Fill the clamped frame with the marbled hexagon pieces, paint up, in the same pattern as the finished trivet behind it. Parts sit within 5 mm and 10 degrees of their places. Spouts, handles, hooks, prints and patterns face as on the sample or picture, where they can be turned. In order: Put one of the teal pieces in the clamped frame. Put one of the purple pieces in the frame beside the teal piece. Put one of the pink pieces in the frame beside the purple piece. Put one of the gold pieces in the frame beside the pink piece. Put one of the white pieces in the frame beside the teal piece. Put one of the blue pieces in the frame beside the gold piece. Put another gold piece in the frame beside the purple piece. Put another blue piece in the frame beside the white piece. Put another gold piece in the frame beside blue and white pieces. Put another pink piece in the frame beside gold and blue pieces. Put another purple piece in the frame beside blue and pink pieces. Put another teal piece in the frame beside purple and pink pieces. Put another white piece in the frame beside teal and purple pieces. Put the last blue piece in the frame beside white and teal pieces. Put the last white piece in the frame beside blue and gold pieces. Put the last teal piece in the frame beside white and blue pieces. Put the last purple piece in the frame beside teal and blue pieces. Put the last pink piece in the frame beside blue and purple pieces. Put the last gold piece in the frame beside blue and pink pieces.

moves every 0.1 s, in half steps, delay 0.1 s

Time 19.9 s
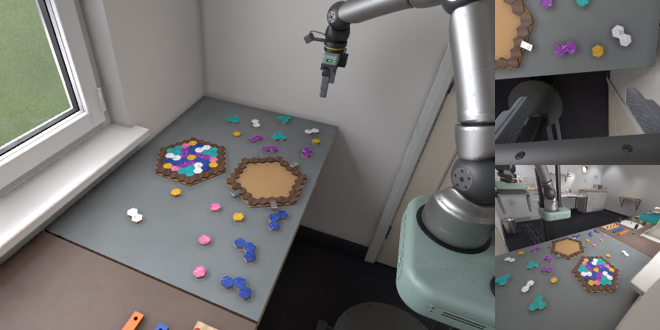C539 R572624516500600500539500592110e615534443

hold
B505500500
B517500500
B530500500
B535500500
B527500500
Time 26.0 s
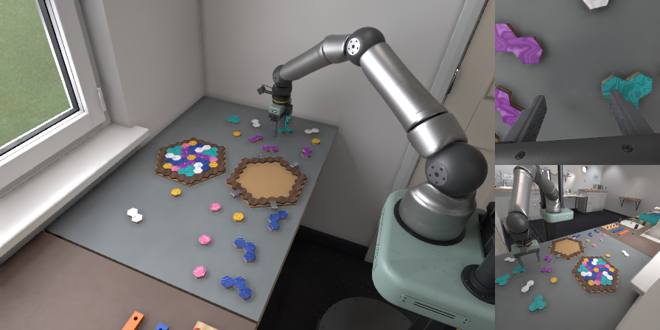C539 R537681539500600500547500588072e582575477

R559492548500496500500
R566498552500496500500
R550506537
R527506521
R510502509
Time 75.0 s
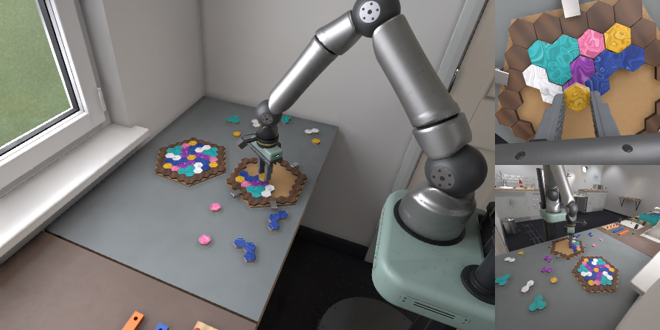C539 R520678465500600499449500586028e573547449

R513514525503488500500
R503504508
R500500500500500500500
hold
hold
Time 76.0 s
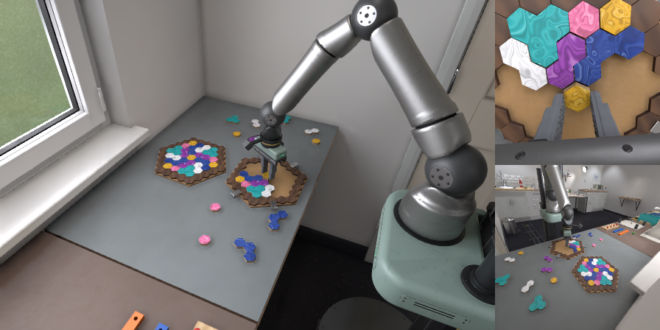C539 R524683471500600500440500580028e575551454

R500510497
R500508497
hold
R499502499
hold
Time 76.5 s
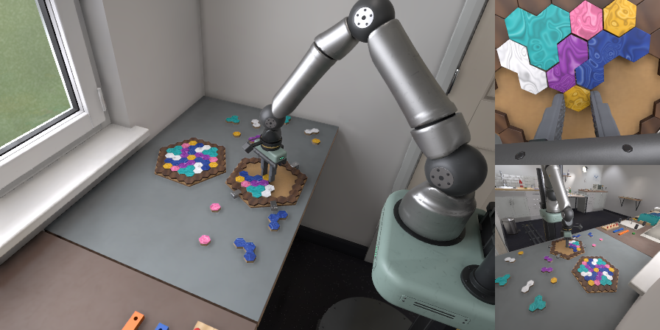C539 R524685471500600500440500580028e573552455

R500500500
R500500500500500500510
R500500500500500500506
hold
hold
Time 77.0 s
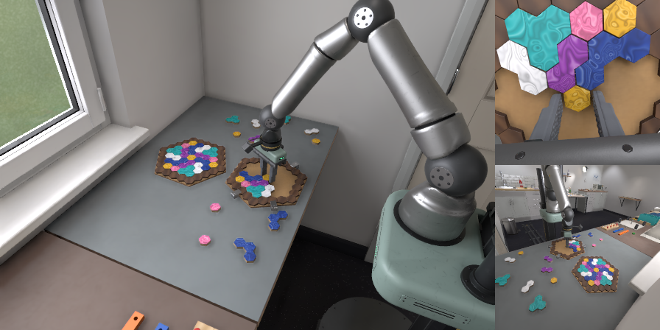C539 R524685471500600500440500580034e573552455

hold
hold
R500486500
R500472494500500500538
R497470473500506500500
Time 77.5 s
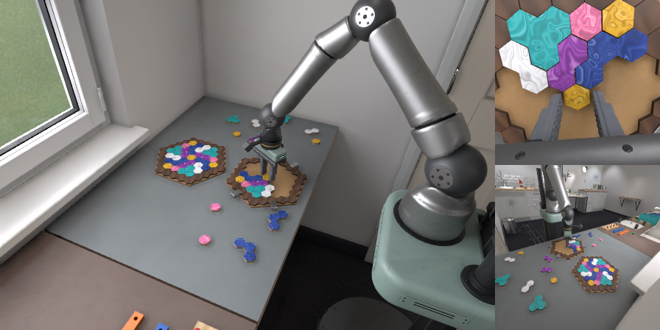C539 R524683471500600500440500580034e574551454

R490478448500512500500
R484486423500518500500
R481492410500522500500
R481496405500522500500
R483500403499522499500
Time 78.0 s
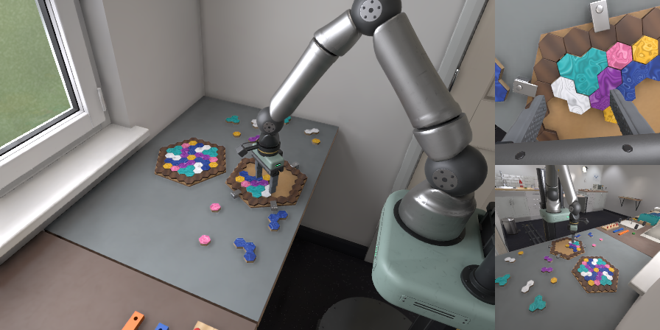C539 R520678452500600500453499588072e571545443

R483500403499522499500
R481500405500522500500
R484500404500522500500
R481500405500522500500
R481500405500522500500
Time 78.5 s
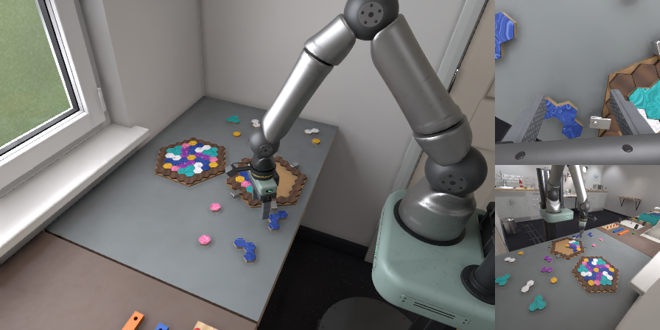C539 R516678428500600500471500596072e563542427

R481500405500522500500
R481504405499522501500
R481508407499522501500
R488514427500518500500
R492518449500512500500
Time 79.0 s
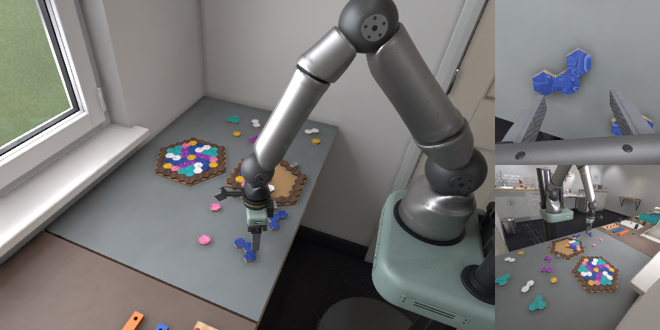C539 R511679400500600500493500600072e556542409

R495514476
R498506493
hold
hold
R497508500
